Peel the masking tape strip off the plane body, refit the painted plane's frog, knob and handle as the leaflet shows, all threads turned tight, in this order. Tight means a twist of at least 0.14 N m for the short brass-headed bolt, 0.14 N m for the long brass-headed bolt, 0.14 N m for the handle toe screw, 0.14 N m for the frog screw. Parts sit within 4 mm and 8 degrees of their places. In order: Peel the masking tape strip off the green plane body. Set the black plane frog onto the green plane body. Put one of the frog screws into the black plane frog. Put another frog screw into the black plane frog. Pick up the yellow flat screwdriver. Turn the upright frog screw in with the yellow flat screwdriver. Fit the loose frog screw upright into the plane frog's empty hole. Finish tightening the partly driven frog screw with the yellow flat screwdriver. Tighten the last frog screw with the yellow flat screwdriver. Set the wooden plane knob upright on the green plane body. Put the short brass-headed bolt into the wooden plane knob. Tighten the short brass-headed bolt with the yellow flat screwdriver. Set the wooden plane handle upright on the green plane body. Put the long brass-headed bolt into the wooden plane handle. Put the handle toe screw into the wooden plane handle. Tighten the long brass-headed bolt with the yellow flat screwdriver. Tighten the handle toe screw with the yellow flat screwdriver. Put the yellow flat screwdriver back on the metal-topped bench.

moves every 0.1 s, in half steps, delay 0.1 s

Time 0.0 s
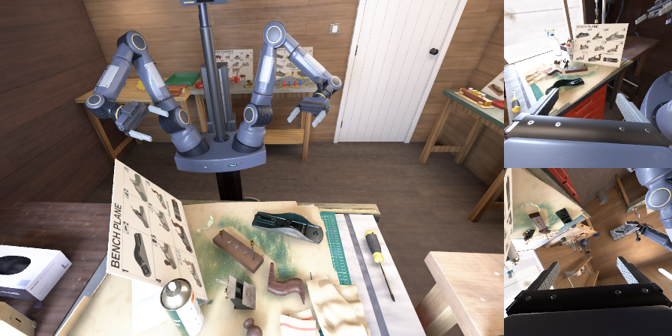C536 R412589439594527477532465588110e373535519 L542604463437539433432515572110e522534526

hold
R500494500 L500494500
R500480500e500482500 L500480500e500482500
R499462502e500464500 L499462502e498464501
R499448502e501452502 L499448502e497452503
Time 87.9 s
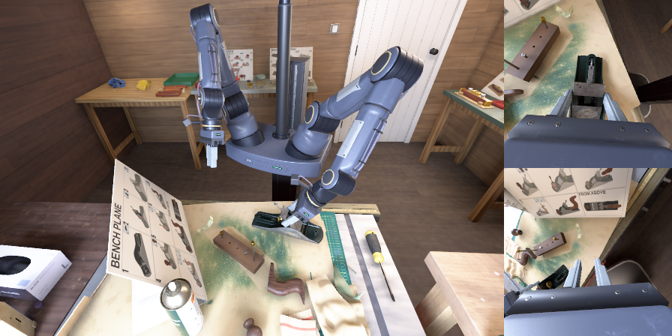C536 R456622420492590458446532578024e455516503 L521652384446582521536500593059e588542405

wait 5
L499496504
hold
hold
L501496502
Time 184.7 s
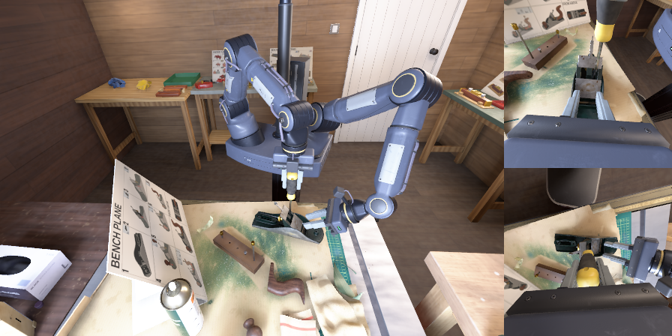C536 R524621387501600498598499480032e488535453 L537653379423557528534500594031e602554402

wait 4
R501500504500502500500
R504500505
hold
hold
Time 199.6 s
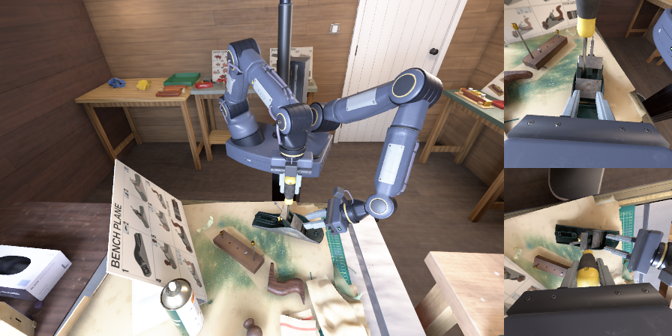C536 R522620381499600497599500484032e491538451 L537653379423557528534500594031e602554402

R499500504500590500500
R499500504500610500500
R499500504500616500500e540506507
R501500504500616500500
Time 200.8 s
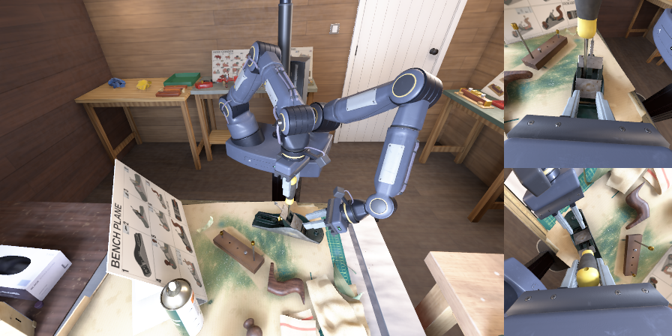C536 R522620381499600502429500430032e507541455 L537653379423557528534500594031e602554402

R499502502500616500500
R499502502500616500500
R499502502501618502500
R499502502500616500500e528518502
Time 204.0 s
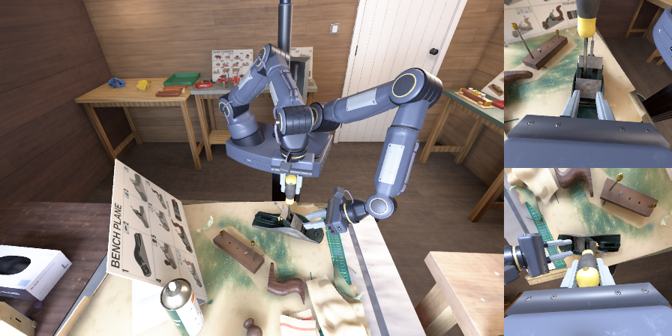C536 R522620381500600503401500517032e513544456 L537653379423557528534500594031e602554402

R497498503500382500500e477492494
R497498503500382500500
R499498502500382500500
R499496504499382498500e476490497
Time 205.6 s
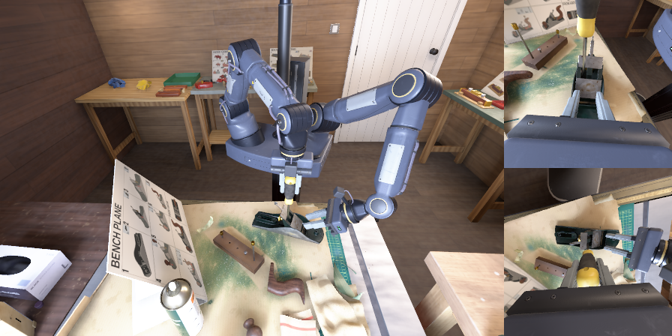C536 R522620381499600498598500482032e491538451 L537653379423557528534500594031e602554403

R500502506500588500500
R500502506500612500500e540504509
R499502504500618500500
R501502504501620502500
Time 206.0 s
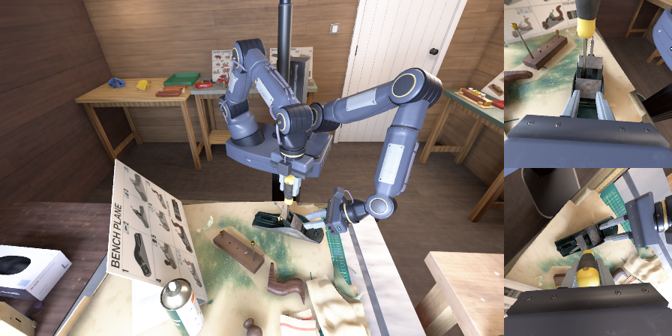C536 R521620381499600498570499429032e495538453 L537653379423557528534500594031e602554402

R501502504501618502500
R499502504500616500500
R499502504500618500500e535512504
R499502504500618500500
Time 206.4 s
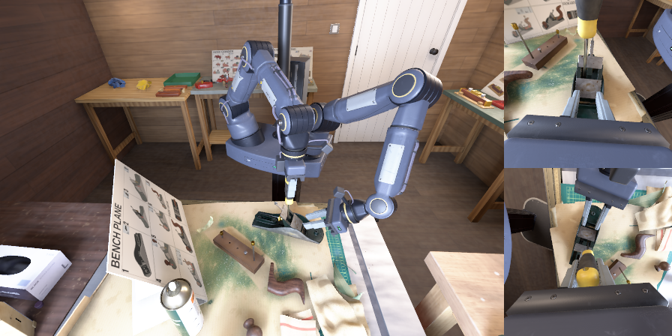C536 R522620382498600500495500400032e501539454 L537653379423557528534500594031e602554402

R501502504501620502500
R501502504501616502500
R501502502501618502500e532518501
R499502502500616500500
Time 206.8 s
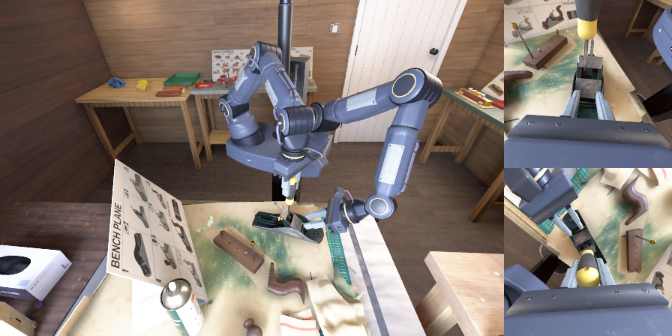C536 R522620382499600502423500437032e507541455 L537653379423557528534500594031e602554402

R499502502500618500500
R499502502501618502500e528518502
R499502502501616502500
R499502502501618502500
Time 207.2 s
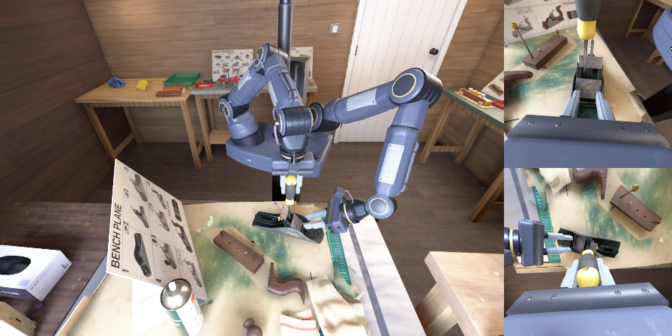C536 R522620381501600503401501514032e512544456 L537653379423557528534500594031e602554402

R499502502501618502500e528518504
R499502502500618500500
R497502503500620500500
R497502503500616500500e528520504
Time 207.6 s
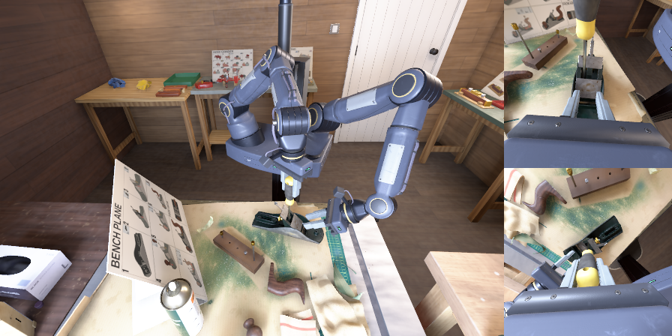C536 R522620381503600501444501583032e517546458 L537653379423557528534500594031e602554402

R499502502502618501500
R499502502502618501500
R497502503501616502500
R497502505500616500500e529522506
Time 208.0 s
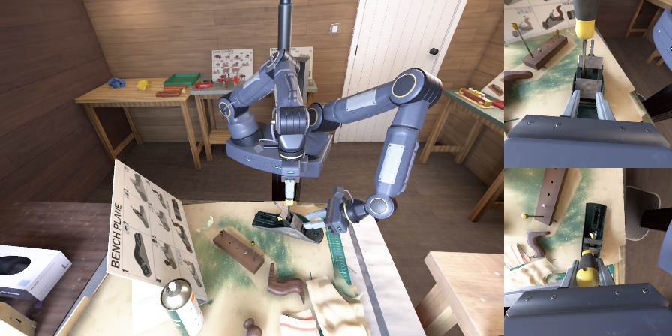C536 R522620381503600499524500597032e522550459 L537653379423557528534500594031e602554402

R497502505500610500500
R499502504501572502500
R499502504501528502500
hold
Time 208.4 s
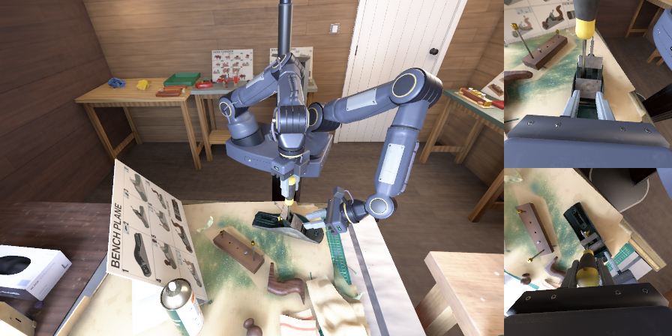C536 R522620381502600497576500565032e527553460 L537653379423557528534500594031e602554402

hold
R499498502
R499494502502492499500
R499494502500454500500
R501496502500410500500
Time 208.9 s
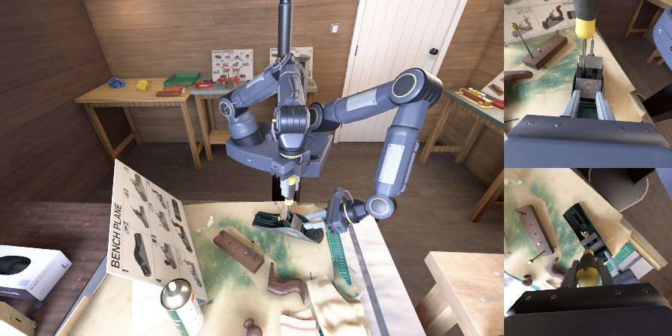C536 R522620381502600498576500565032e526553460 L537653379423557528534500594031e602554402

R501498504500386500500e479488492
R501496502500386500500
R499496504500382500500
R499498504499384498500
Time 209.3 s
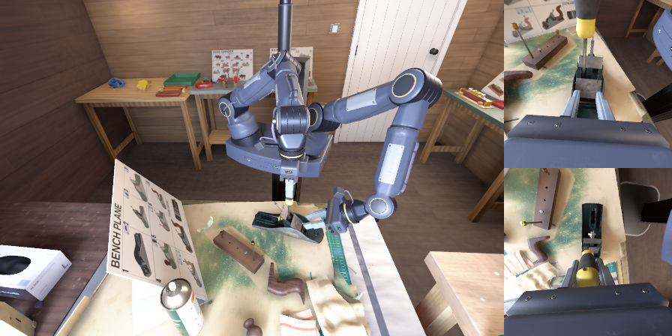C536 R522620381503600500514500599032e522550459 L537653379423557528534500594031e602554403

R501498504499382498500e479488492
R501498504500384500500
R501498504500382500500
R497498505500384500500
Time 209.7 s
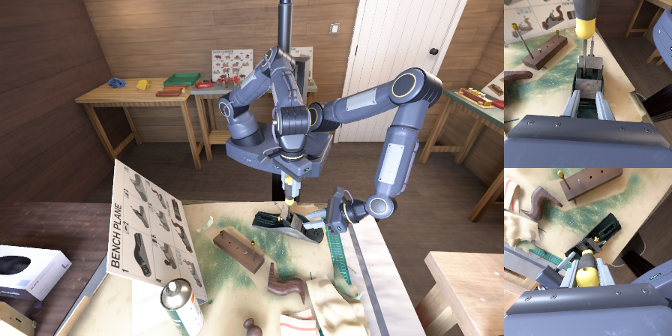C536 R522620381502600502436500577032e517547457 L537653379423557528534500594031e602554402

R497498505500386500500e481492493
R499496504500382500500
R499498504500384500500
R497498503499384498500
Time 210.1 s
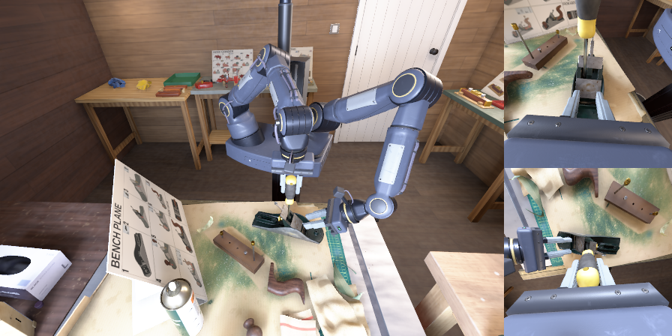C536 R522620381500600503400500505032e513544456 L537653379423557528534500594031e602554402

R497498505499382498500e478492496
R497498503500384500500
R499498502498382501500
R497496503500384500500
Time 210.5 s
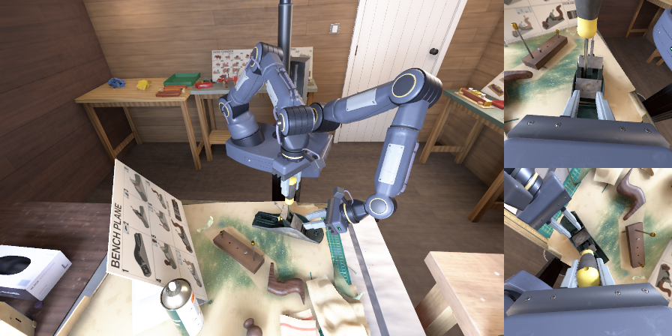C536 R522620382498600502429500430032e508542455 L537653379423557528534500594031e602554403

R497498505500384500500e476490497
R499498502500384500500
R499498502500382500500
R498498501499384498500
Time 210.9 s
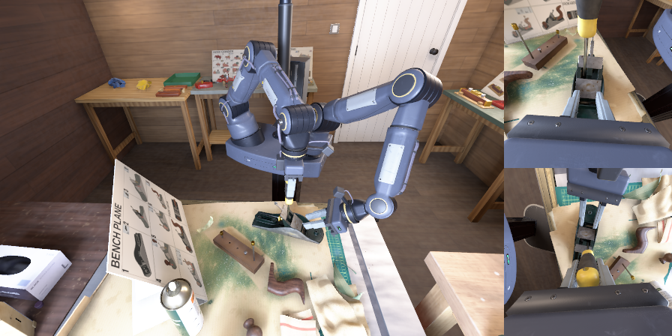C536 R522620382497600500504500400032e502540454 L537653379423557528534500594031e602554402

R498498501499384498500e471494494
R499498502500384500500
R499498502498384501500
R499498502499390498500
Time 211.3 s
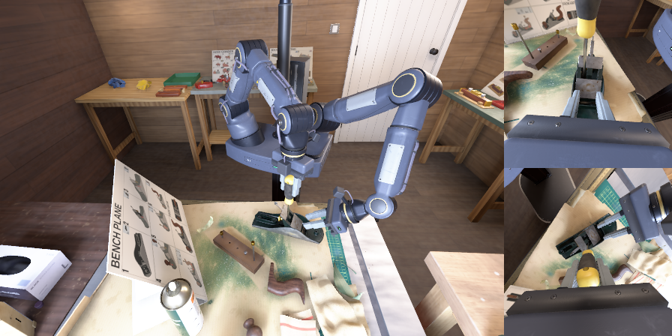C536 R522620381498600498577500436032e496538453 L537653379423557528534500594031e602554402

R497502503500430500500
R497504505500480500500
R500504506500542500500
R500502506500588500500e533504507
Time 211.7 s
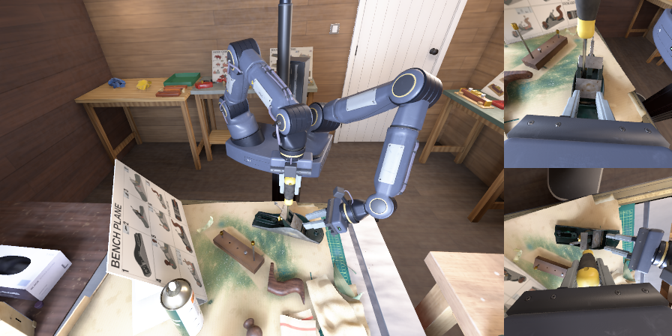C536 R521620381500600497598500481032e491538451 L537653379423557528534500594031e602554402

R500502506500612500500
R500502506502618499500
R499502504502618499500
R499502504502620499500e540512503
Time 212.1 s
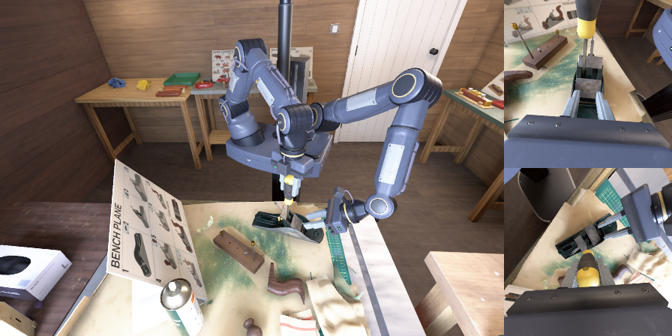C536 R521620381498600498563499422032e497538453 L537653379423557528534500594031e602554402

R502502506501618502500
R502502506501618502500
R499502504500618500500
R499502504500616500500
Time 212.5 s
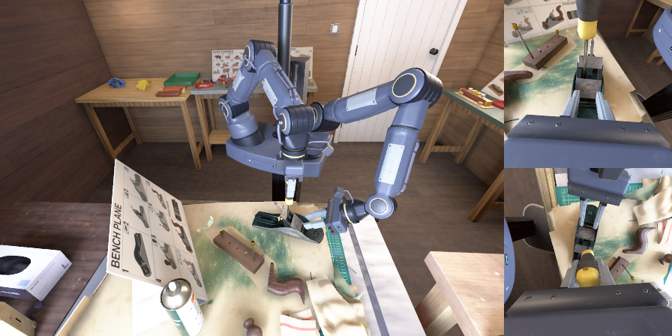C536 R522621382497600500484500401032e504540455 L537653379423557528534500594031e602554402

R501502502500616500500e534520500
R501502502501618502500
R501502502501618502500
R499502502500618500500
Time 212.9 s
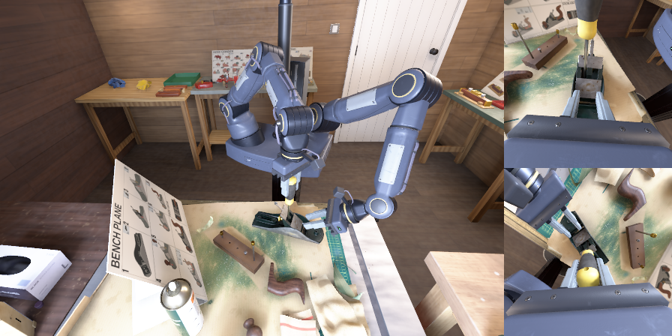C536 R522621382499600502416500445032e509542456 L537653379423557528534500594031e602554402

R499502502500618500500e528516502
R499502502501618502500
R499502502501618502500
R499502502501618502500
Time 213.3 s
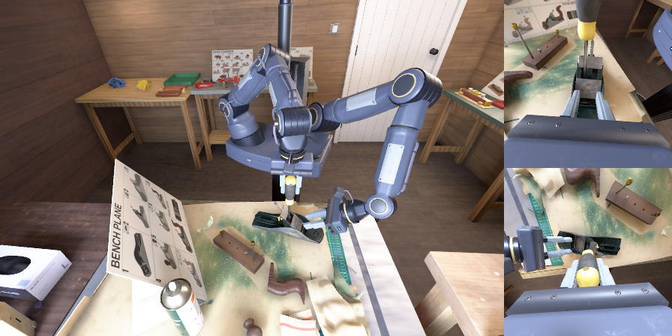C536 R522621381501600503403501525032e514545456 L537653379423557528534500594031e602554402

R497502503501618502500e530520504
R497502503501618502500
R497504503501620502500
R497504503501618502500
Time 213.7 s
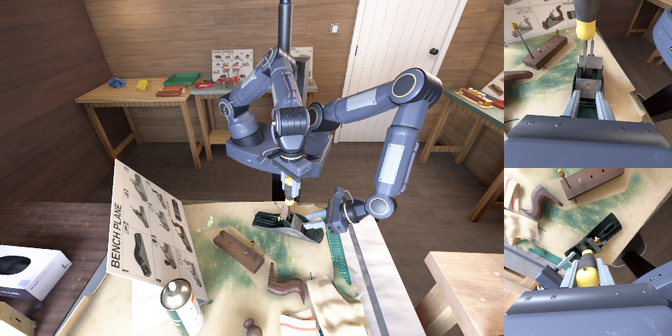C536 R522621381503600501453501588032e519547458 L537653379423557528534500594031e602554402

R497504503502618501500e528524504
R497504503502618501500
R497504505502616501500
R497504505501610502500e526526503
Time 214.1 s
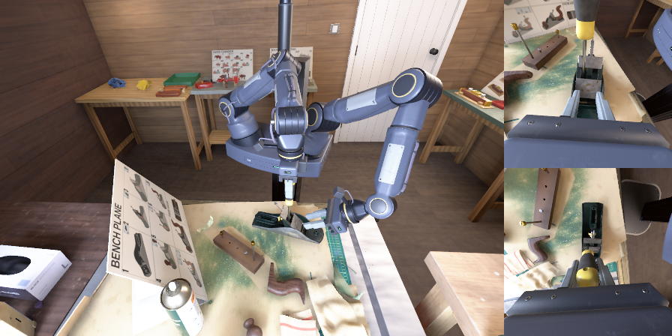C536 R522621381504600499534500594032e524550459 L537653379423557528534500594031e602554402

R497502505501574502500
hold
R497502505502506501500
hold
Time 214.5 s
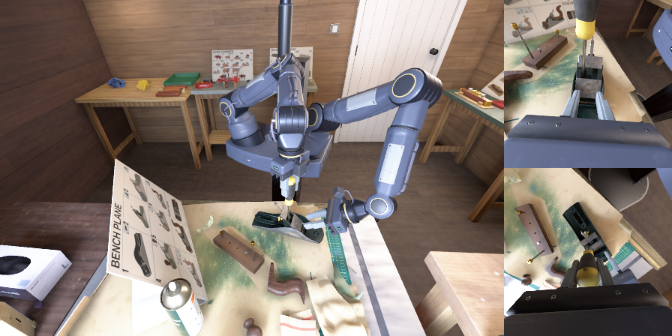C536 R522621381503600497576500565032e527553461 L537653379423557528534500594031e602554403

hold
R499500502
R501496502501492502500
R501496502501454502500
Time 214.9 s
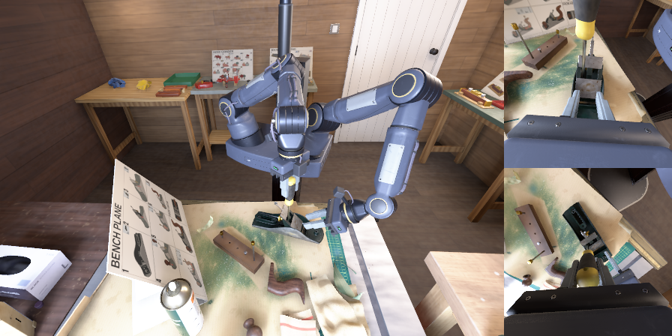C536 R522621381503600498576500565032e527553460 L537653379423557528534500594031e602554403

R499496504501412502500e485488492
R499496504500390500500
R501496504499382498500
R502496501499384498500e476488490
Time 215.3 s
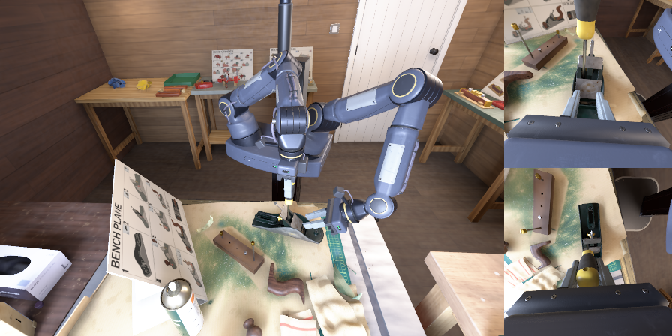C536 R522620381503600500525500597032e524551459 L537653379423557528534500594031e602554402

R501498502500384500500
R501498504500386500500
R499498504500382500500
R499498504500382500500e479490492
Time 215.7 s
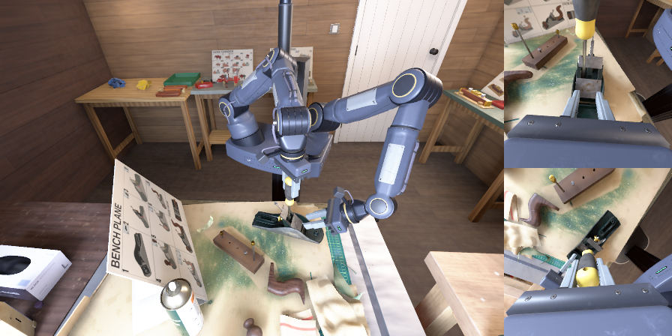C536 R522620381502600502445500584032e519548458 L537653379423557528534500594031e602554402

R499498504500384500500
R499498504500382500500
R499498504500384500500e479492494
R497496505499384498500
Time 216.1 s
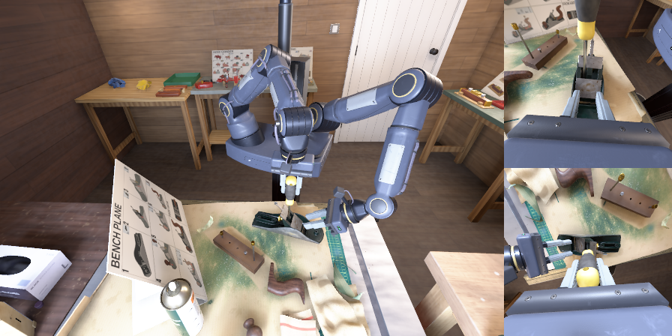C536 R522620381500600503401500516032e514545456 L537653379423557528534500594031e602554402

R497498505500382500500
R497498505500384500500e480492496
R499498502500384500500
R499498502500382500500
